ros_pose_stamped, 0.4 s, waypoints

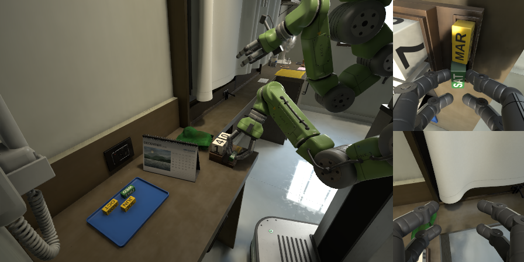R 380 -280 358, 68 -39 -62, -50 -86 0, 50, tips 19 -33 146, 18 33 146, -18 33 146, -18 -33 147. L 388 -49 51, 41 32 -85, -90 32 -31, 16, tips 18 15 147, 18 -17 147, -18 -15 146, -18 14 146. Camera 413 555 505, 17 -84 -51, -98 -20 0
right_pose: {position: {x: 0.3797, y: -0.2798, z: 0.3581}, orientation: {x: 0.869, y: -0.234, z: 0.421, w: 0.113}}
right_gripper: {position: 0.0504}
right_thumb: {thumb_x: 0.0185, thumb_y: -0.0332, thumb_z: 0.1465}
right_index: {index_x: 0.0184, index_y: 0.0332, index_z: 0.1465}
right_middle: {middle_x: -0.0184, middle_y: 0.0333, middle_z: 0.1465}
right_ring: {ring_x: -0.0184, ring_y: -0.0333, ring_z: 0.1470}
left_pose: {position: {x: 0.3883, y: -0.0493, z: 0.0510}, orientation: {x: -0.585, y: 0.765, z: 0.004, w: 0.271}}
left_gripper: {position: 0.0158}
left_thumb: {thumb_x: 0.0185, thumb_y: 0.0150, thumb_z: 0.1472}
left_index: {index_x: 0.0184, index_y: -0.0168, index_z: 0.1471}
left_middle: {middle_x: -0.0184, middle_y: -0.0146, middle_z: 0.1459}
left_ring: {ring_x: -0.0184, ring_y: 0.0135, ring_z: 0.1459}

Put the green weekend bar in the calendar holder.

right_pose: {position: {x: 0.3802, y: -0.2792, z: 0.3581}, orientation: {x: 0.869, y: -0.234, z: 0.422, w: 0.113}}
right_gripper: {position: 0.0503}
right_thumb: {thumb_x: 0.0185, thumb_y: -0.0340, thumb_z: 0.1466}
right_index: {index_x: 0.0184, index_y: 0.0331, index_z: 0.1465}
right_middle: {middle_x: -0.0184, middle_y: 0.0333, middle_z: 0.1461}
right_ring: {ring_x: -0.0184, ring_y: -0.0342, ring_z: 0.1461}
left_pose: {position: {x: 0.3844, y: -0.0430, z: 0.0492}, orientation: {x: -0.583, y: 0.764, z: 0.008, w: 0.278}}
left_gripper: {position: 0.0000}
left_thumb: {thumb_x: 0.0185, thumb_y: 0.0125, thumb_z: 0.1462}
left_index: {index_x: 0.0184, index_y: -0.0118, index_z: 0.1454}
left_middle: {middle_x: -0.0184, middle_y: -0.0153, middle_z: 0.1463}
left_ring: {ring_x: -0.0184, ring_y: 0.0125, ring_z: 0.1456}
